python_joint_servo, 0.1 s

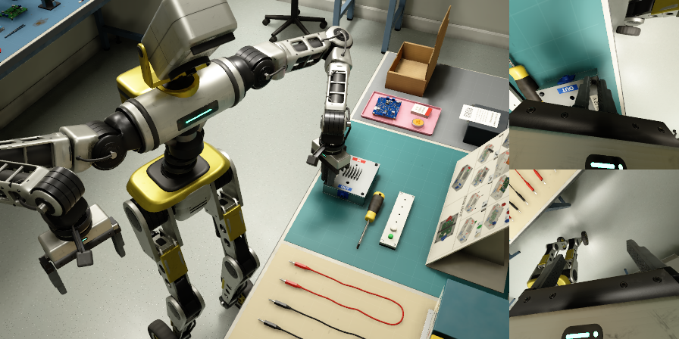R joints 10 111 13 112 119 -103 25, 310 -394 1199, 0 0 -100, 0 -100 0, 110. L joints 0 82 -24 136 67 -80 -46, 265 311 908, 0 0 -100, -99 11 0, 15. Torso joints 468. Base. Camera 936 -515 2005, -54 45 -71, 65 76 -2
right.servo_j([0.167, 1.937, 0.236, 1.946, 2.070, -1.794, 0.444])
right.gripper.move(0.110)
left.servo_j([0.005, 1.438, -0.412, 2.382, 1.177, -1.392, -0.805])
left.gripper.move(0.015)
torso.move(0.468)
base.move(0.000, 0.000, 0.000)

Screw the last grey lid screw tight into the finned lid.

left.servo_j([-0.019, 1.423, -0.383, 2.382, 1.169, -1.409, -0.292])
